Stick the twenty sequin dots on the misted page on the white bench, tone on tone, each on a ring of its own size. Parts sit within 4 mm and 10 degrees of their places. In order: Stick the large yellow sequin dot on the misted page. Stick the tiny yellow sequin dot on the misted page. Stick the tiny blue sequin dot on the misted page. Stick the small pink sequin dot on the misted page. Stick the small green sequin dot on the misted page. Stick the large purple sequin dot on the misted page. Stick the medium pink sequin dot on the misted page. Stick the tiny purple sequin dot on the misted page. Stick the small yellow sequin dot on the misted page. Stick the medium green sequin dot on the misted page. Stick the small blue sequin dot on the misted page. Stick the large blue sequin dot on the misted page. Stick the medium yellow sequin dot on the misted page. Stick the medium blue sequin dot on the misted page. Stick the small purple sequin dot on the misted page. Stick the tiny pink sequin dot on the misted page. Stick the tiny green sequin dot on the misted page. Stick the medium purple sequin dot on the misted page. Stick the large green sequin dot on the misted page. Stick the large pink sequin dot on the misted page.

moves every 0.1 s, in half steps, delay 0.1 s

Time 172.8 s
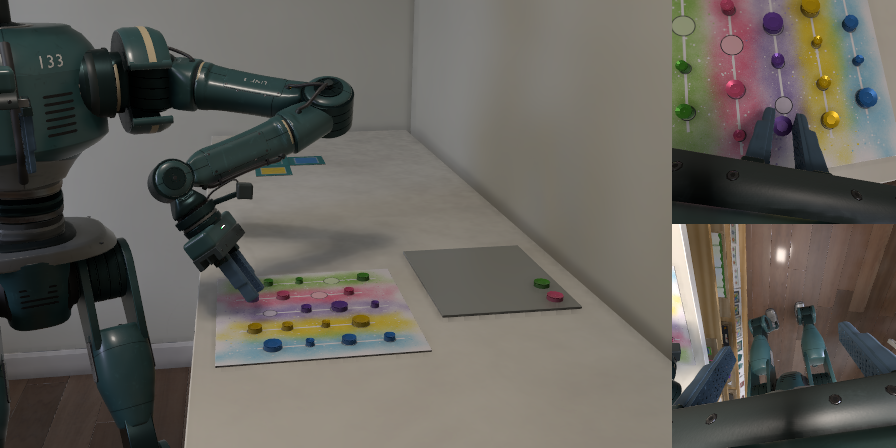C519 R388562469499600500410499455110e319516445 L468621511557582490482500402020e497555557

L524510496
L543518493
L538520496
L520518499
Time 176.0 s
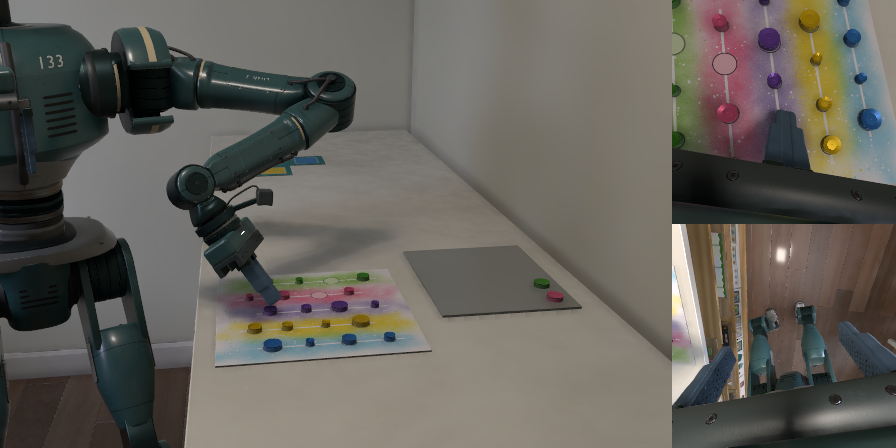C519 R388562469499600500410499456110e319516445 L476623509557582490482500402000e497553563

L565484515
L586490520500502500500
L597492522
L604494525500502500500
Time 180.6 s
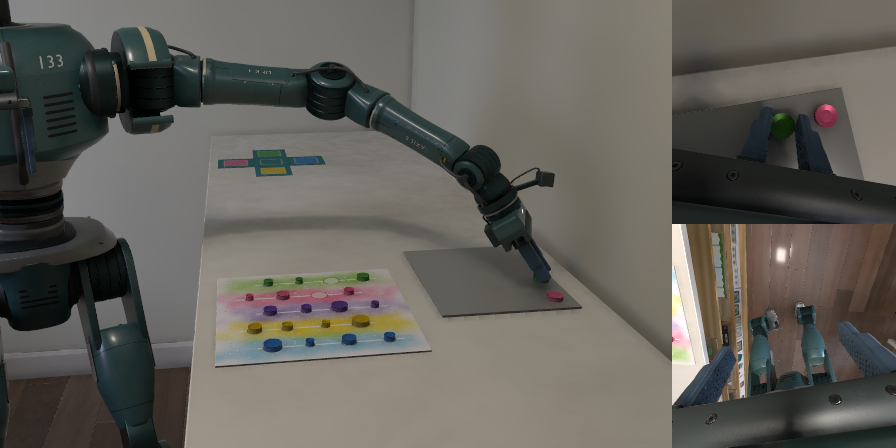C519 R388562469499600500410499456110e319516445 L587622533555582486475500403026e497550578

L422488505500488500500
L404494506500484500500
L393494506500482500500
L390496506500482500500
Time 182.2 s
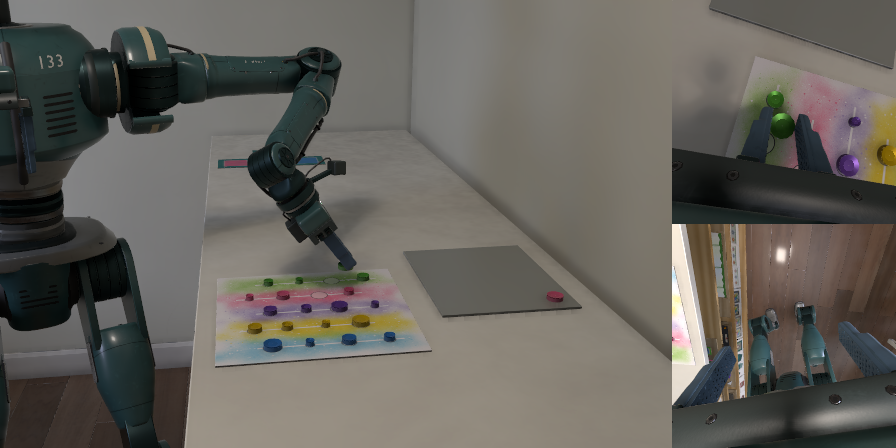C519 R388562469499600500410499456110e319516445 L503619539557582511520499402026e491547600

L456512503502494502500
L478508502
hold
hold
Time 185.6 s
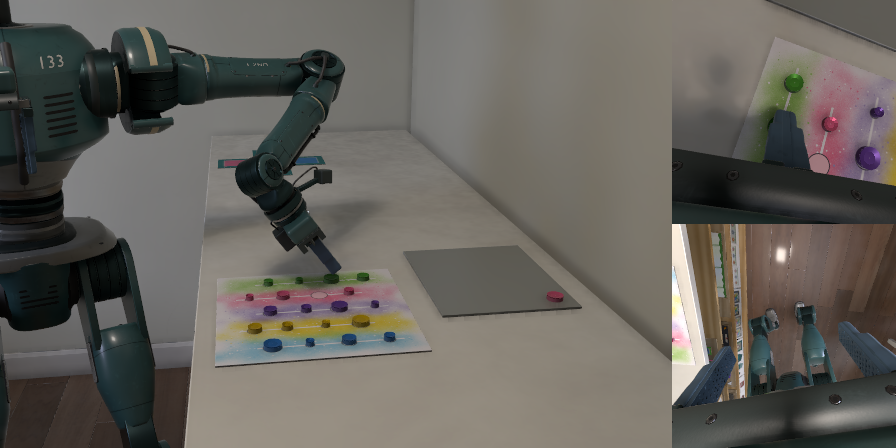C519 R388562469499600500410499456110e319516445 L500622541556582514525500403000e492547599

L576486483500512500500
L592492480500516500500
L602492479500516500500
L606494478500516500500
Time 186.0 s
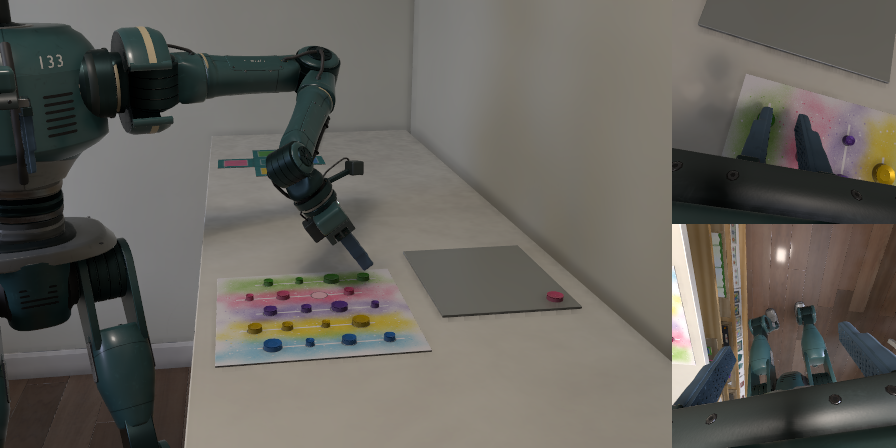C519 R388562469499600500410499456110e319516445 L512619539556582510518500402025e490546603

L606494476500518500500
L606496476500518500500
L606498476500518498500
L606498476500518498500
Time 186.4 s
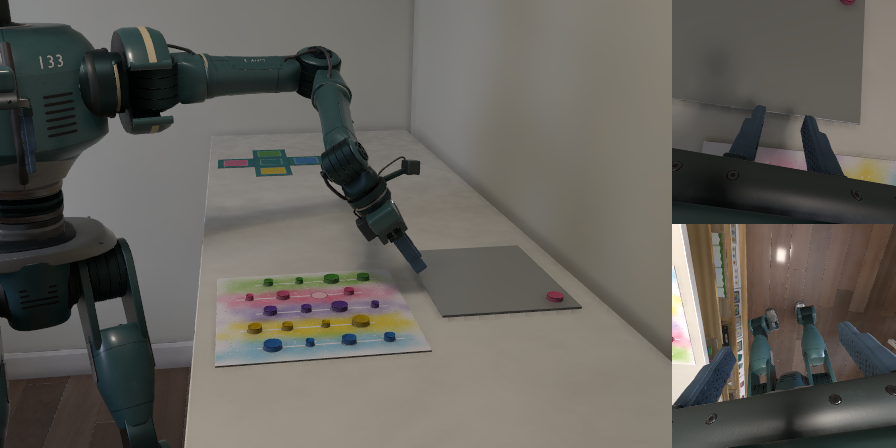C519 R388562469499600500410499456110e319516445 L537618533557582503505500400039e491546601

L606500476500518500500
L606502476498518500500
L605502474498518500500
L606504476500518498500e520504436
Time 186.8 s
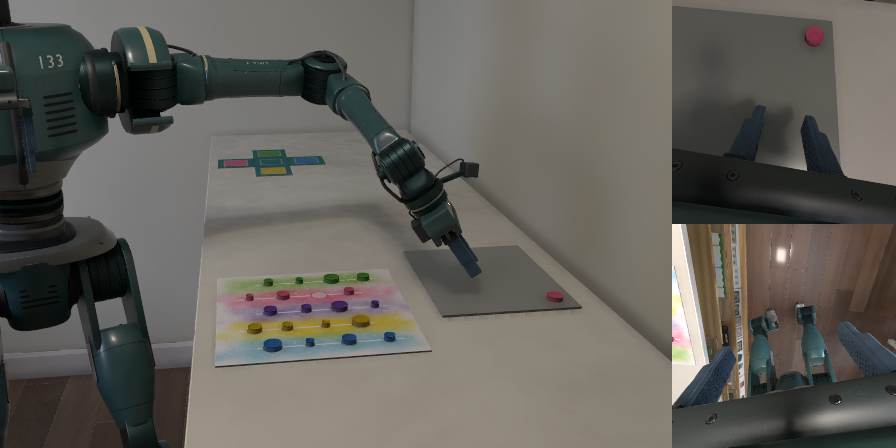C519 R388562469499600500410499456110e319516445 L560618528557582495492500400039e494548593

L604506477500518498500
L595504476500516498500
L582508480500514500500
L560508486500510500500
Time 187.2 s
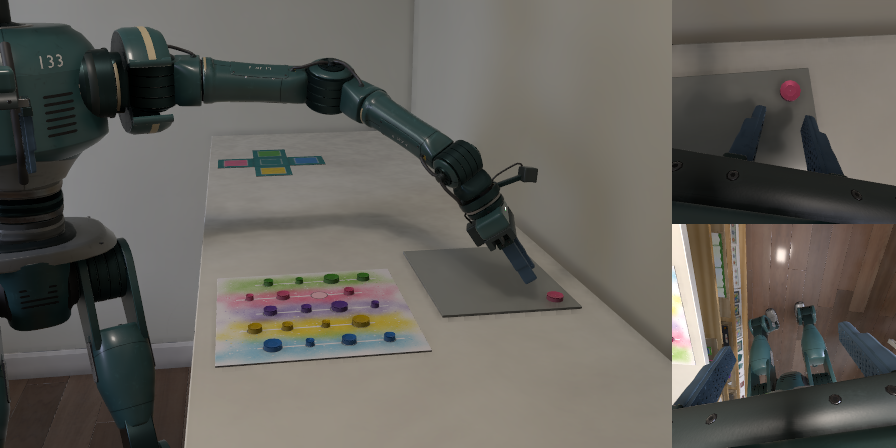C519 R388562469499600500410499456110e319516445 L581619523556582488480500402039e497550577

L539510489500506500500
L519508493500504498500
hold
hold
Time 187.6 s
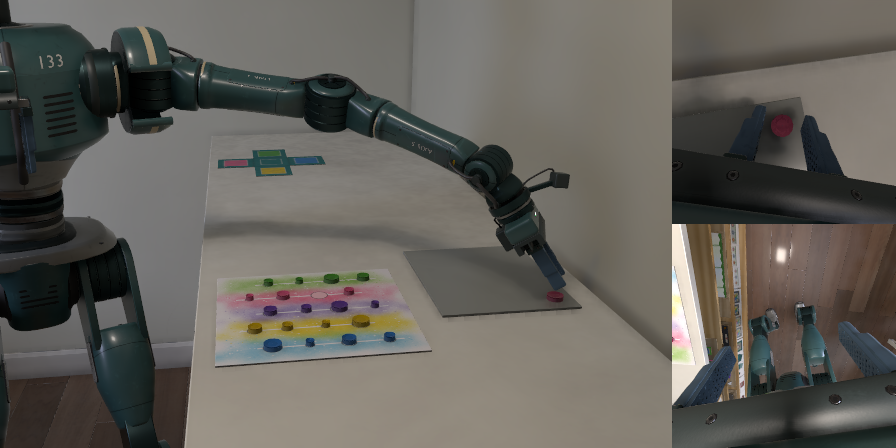C519 R388562469499600500410499456110e319516445 L590620521555582485474499403039e497554565

L500500500
L500502500
L500512498
L499524496
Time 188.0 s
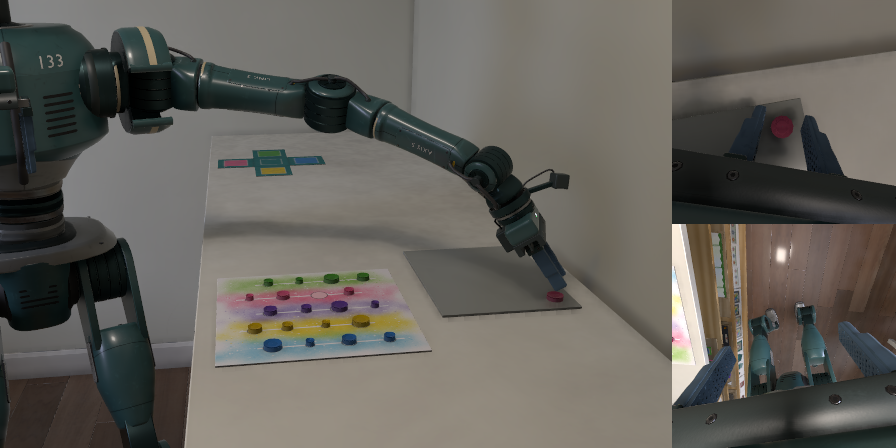C519 R388562469499600500410499456110e319516445 L591620521556582485474500403039e497554565

L499526496
L500520498
hold
hold
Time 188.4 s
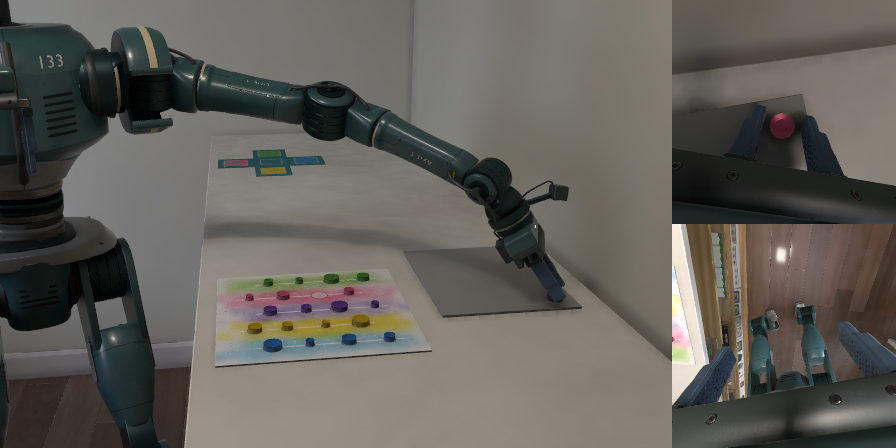C519 R388562469499600500410499456110e319516445 L591625520556582485474500403039e497557562

L500500500
L500500500500500500495
L500502500
hold
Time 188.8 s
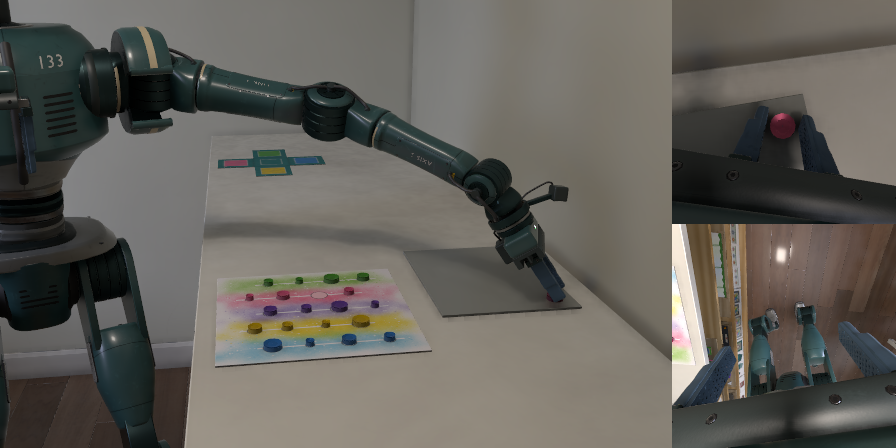C519 R388562469499600500410499455110e319516445 L591625520556582485474500403034e497557562

hold
L500500500500500500486
hold
hold
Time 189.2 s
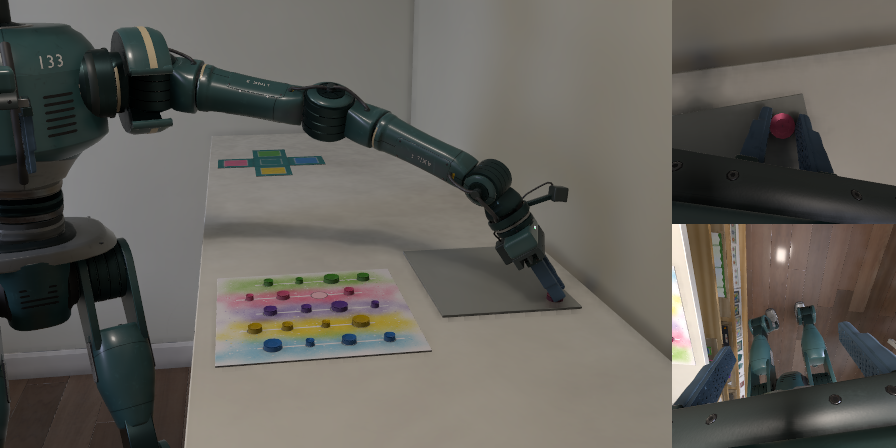C519 R388562469499600500410499456110e319516445 L591626520556582485474499403026e497557562

hold
L500498500
L500492500
L498482500
L486472500500498500500
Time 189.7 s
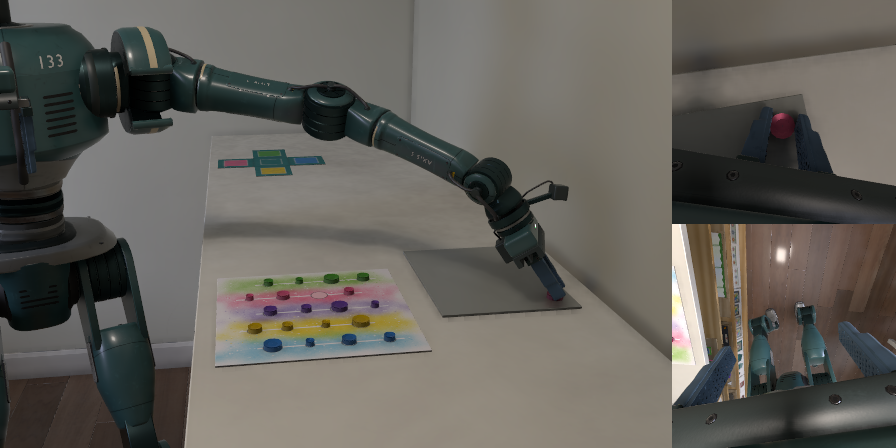C519 R388562469499600500410499456110e319516445 L590624520556582485474500403026e497557562

L468466501
L444474503500494500500
L424486505500492502500
L409494503500492502500
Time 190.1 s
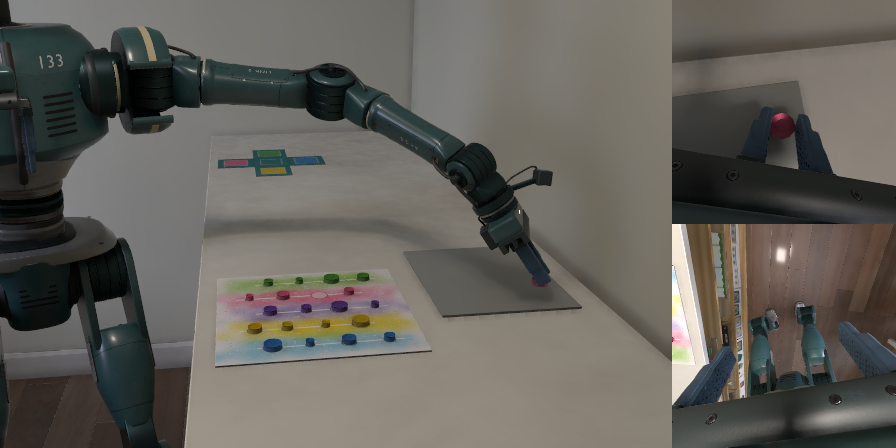C519 R388562469499600500410499456110e319516445 L582619521556582487477500403026e498551573

L399496505500490502500
L393498504500490500500
L393498504500490500500
L393500504500490502500
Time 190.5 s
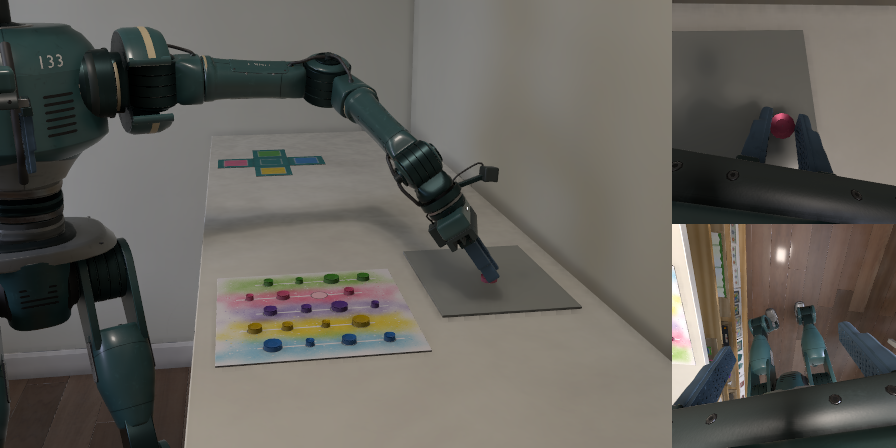C519 R388562469499600500410499456110e319516445 L560618522557581490484500401026e495548588

L393500504500488502500
L393502504502488502500
L395504505502490502500
L395504503500490502500
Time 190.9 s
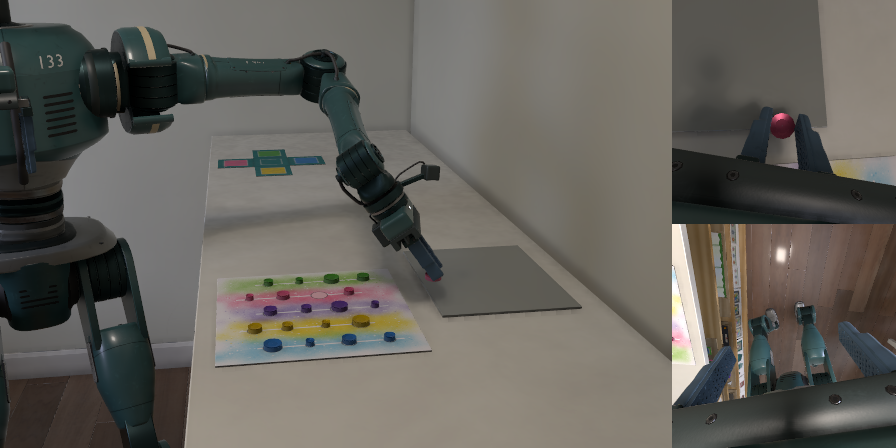C519 R388562469499600500410499456110e319516445 L541617523557582495491500400026e493547595

L393504504500490502500
L393506504502490500500
L393508504502490500500
L393508504502490502500
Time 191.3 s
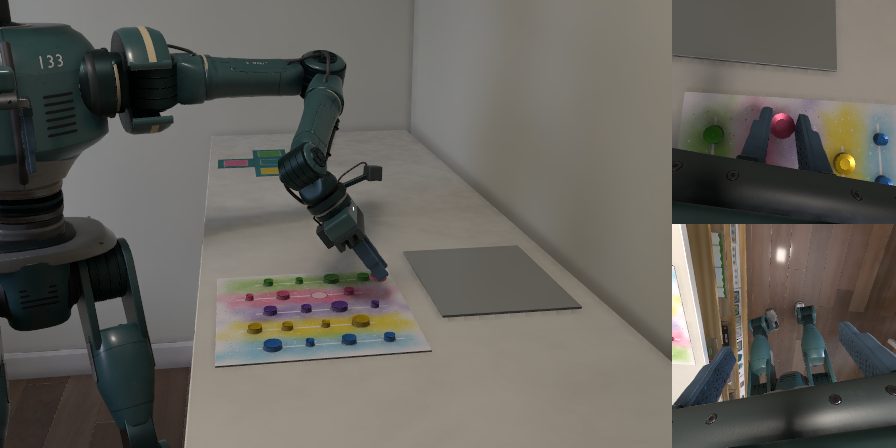C519 R388562469499600500410499456110e319516445 L516618524558581499499500400026e493547595

L393508504500490502500e515504459
L401510504500490502500
L415510502502490502500
L436512503
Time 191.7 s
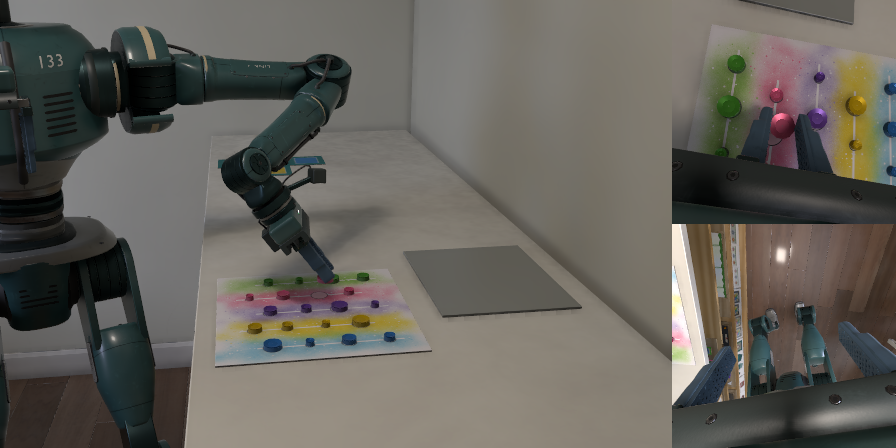C519 R388562469499600500410499456110e319516445 L494619525558582503506499400026e495548588

L460510501502496500500
L480508501500498500500
hold
hold
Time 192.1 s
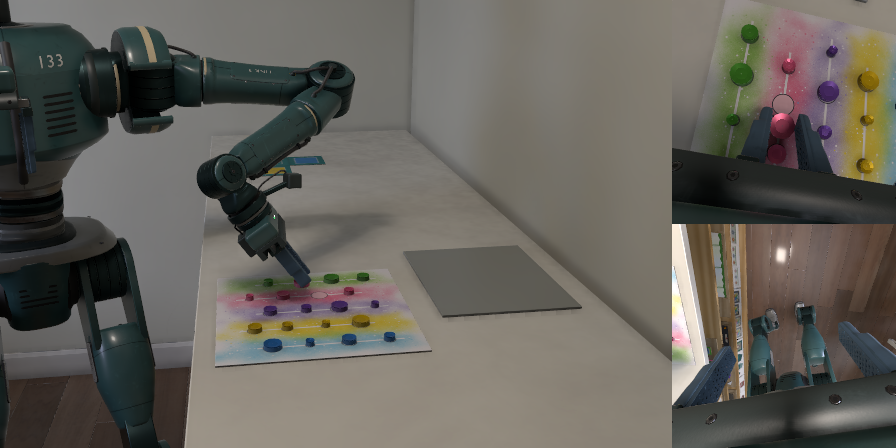C519 R388562469499600500410499455110e319516445 L487621526557582505509500400026e497551581

hold
L523508502
L543518505
L539520506
L521518505
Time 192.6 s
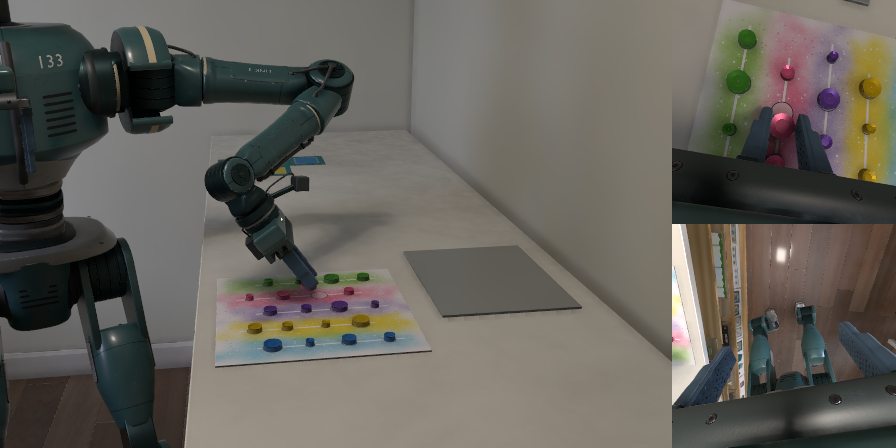C519 R388562469499600500410499456110e319516445 L491622526557582505509500400026e496550583

L506516501
L502514500500500500510
L500510500500500500508
hold
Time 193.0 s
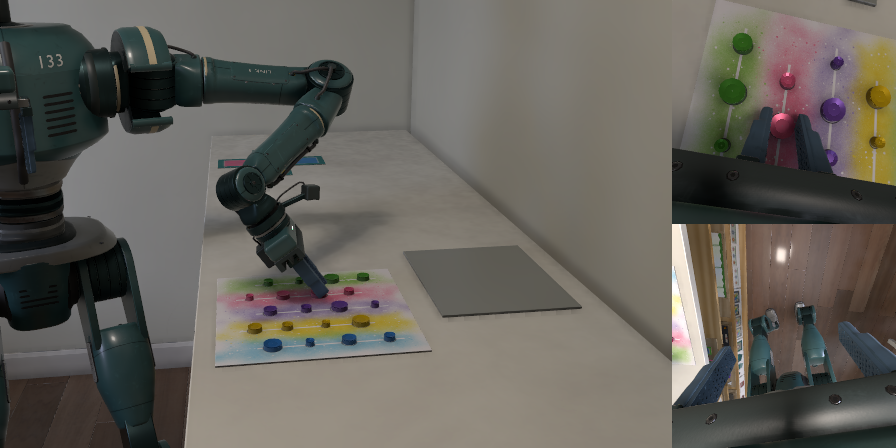C519 R388562469499600500410499456110e319516445 L494626526557582505509500400028e496551584

hold
L500496500
L500486500
L500478500
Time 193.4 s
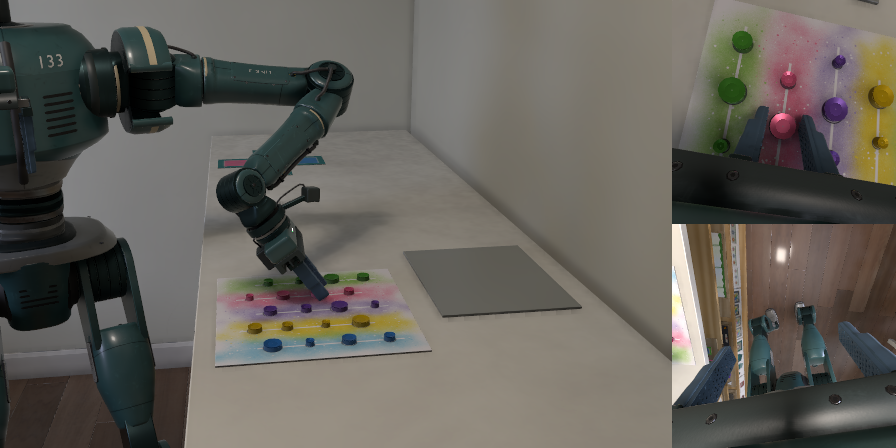C519 R388562469499600500410499456110e319516445 L494627527557582505509500400034e496551584

L500484500
L500494500
hold
L500500500500500500466
hold
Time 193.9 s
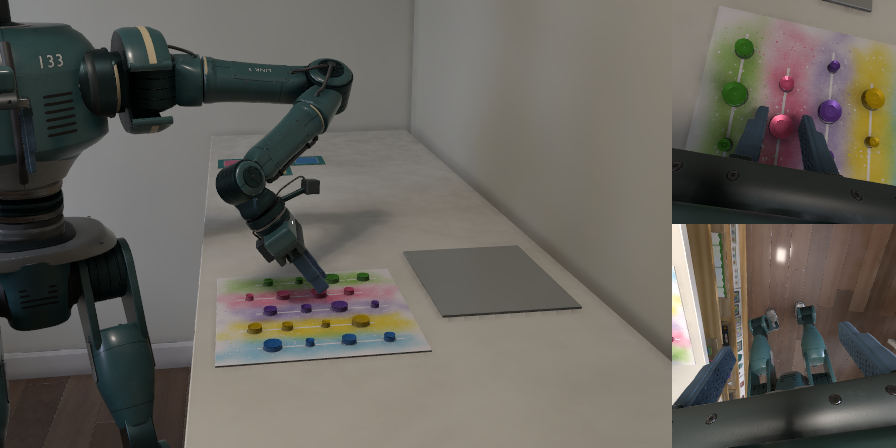C519 R388562469499600500410499456110e319516445 L494623527557582505509500400034e496550585

hold
hold
hold
hold
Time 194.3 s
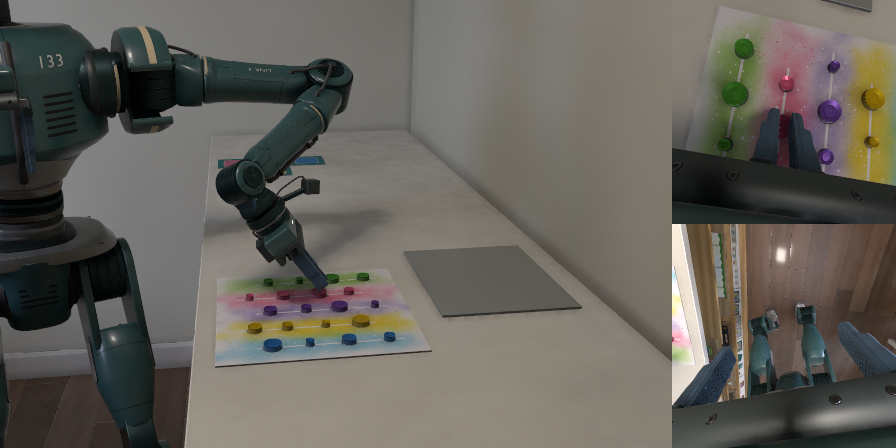C519 R388562469499600500410499456110e319516445 L494623527557582505509500400007e496550585

hold
L500504500
L500508500
L500512500
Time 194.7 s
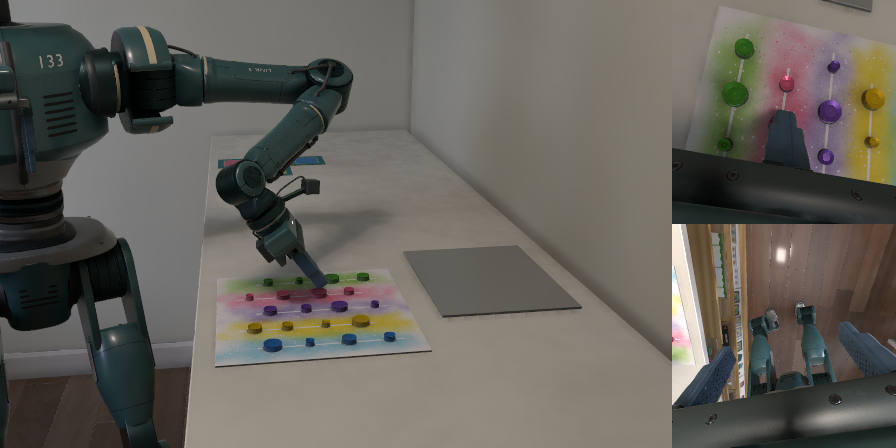C519 R388562469499600500410499456110e319516445 L494624527557582505509500400000e496550585

L500510500
L500508500
hold
L500498500
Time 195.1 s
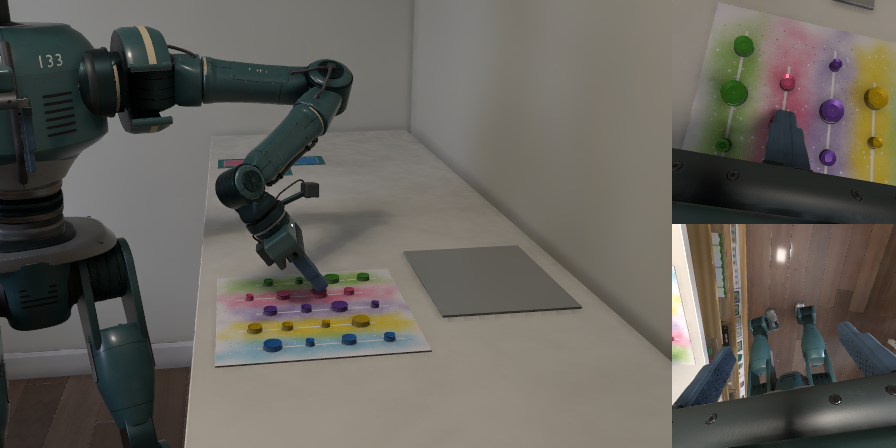C519 R388562469499600500410499455110e319516445 L494625527558582505509500400000e496551584

L500484500500500502530
L500464500
L498452498500500500540
L494456491500502500540
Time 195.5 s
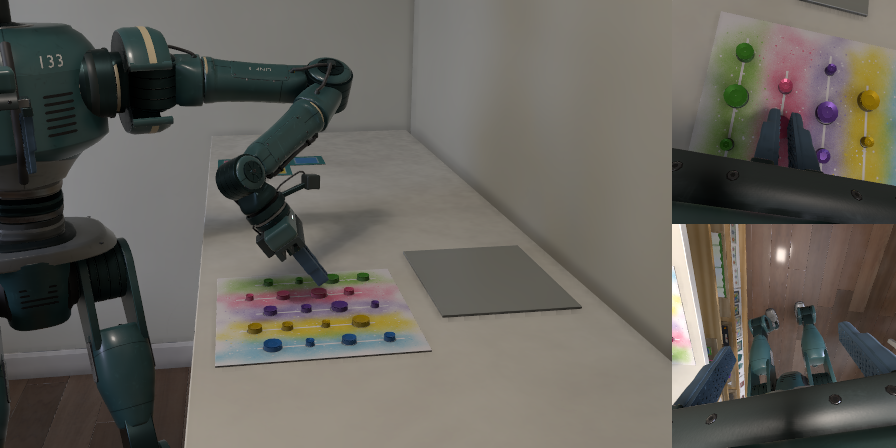C519 R388562469499600500410499456110e319516445 L494621527557582505509500400010e496550586

L490462479500504500540
L482460463500506500540
L471452448500508500540e510490441
L465448437500508500540e512484427
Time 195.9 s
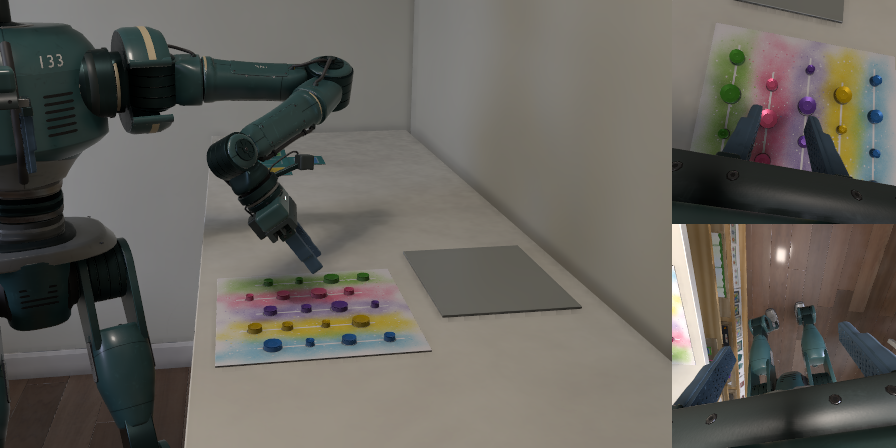C519 R388562469499600500410499456110e319516445 L492612522557582504506500400046e496549584

L464446431500510500540
L462448429500512500540
L462452431500512500537
L465460435500510502500
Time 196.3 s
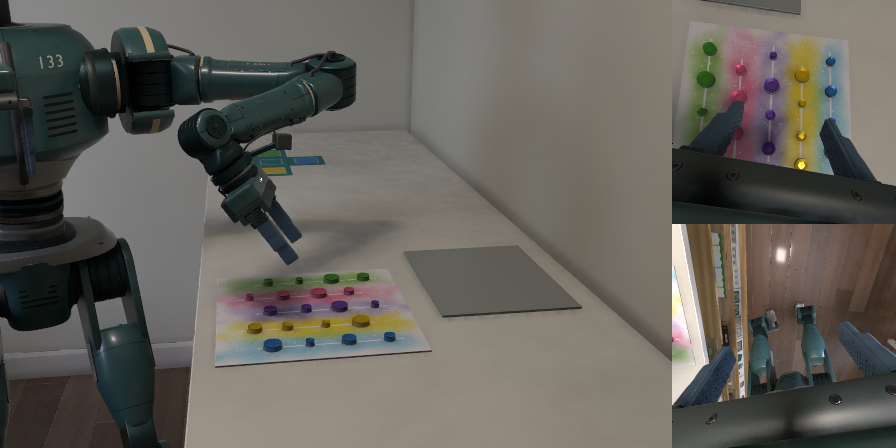C519 R388562469499600500410499456110e319516445 L483600507557582499497500400087e498545568

L468470444500508502500
L477482459498506500500e492484455
L486492474498504500500e495486472
L494496487e498488488
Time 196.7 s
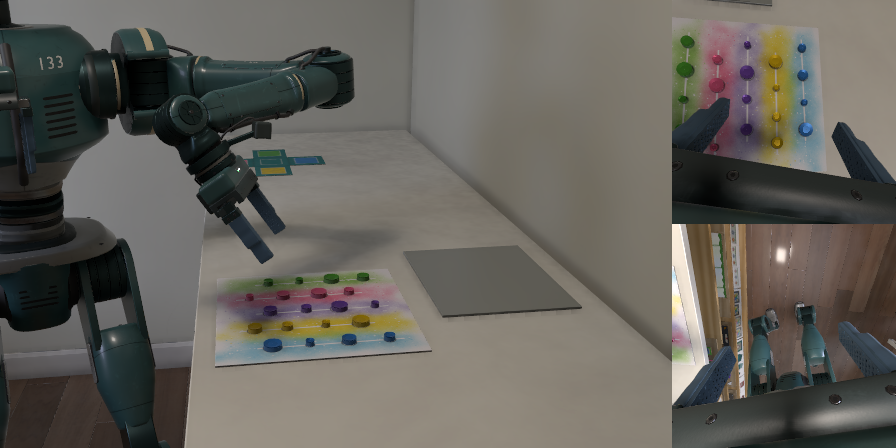C519 R388562469499600500410499456110e319517445 L477594496557582495492500400110e497543555

Le499494496
hold
hold
L500502500
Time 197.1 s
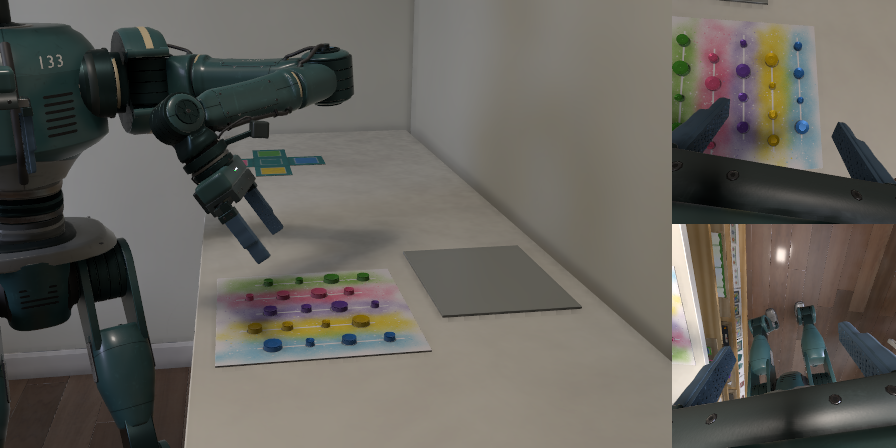C519 R388562469499600500410499455110e319516445 L476594495557582495492500400110e496541553

hold
hold
hold
hold
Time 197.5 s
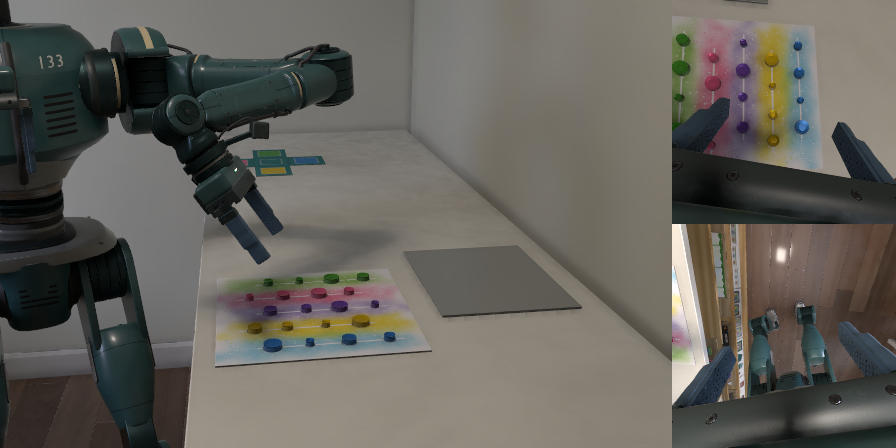C519 R388562469499600500410499456110e319516445 L476594495557582495492500400110e496541553

hold
hold
hold
hold
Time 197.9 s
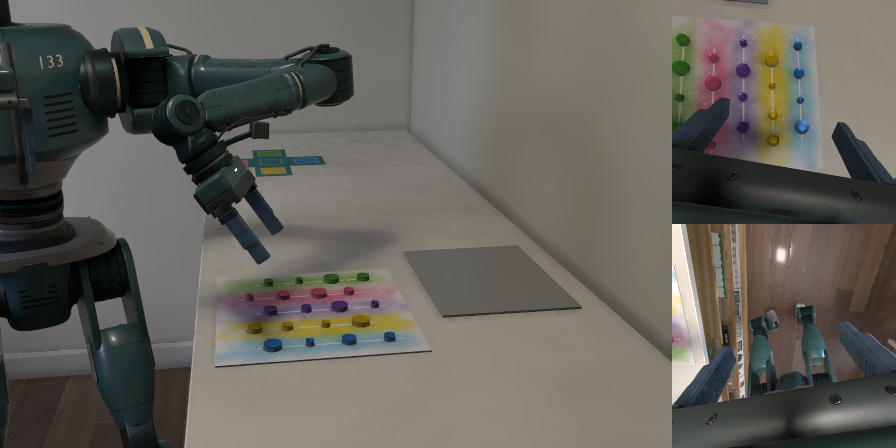C519 R388562469499600500410499456110e319516445 L476594495557582495492500400110e496541553

done
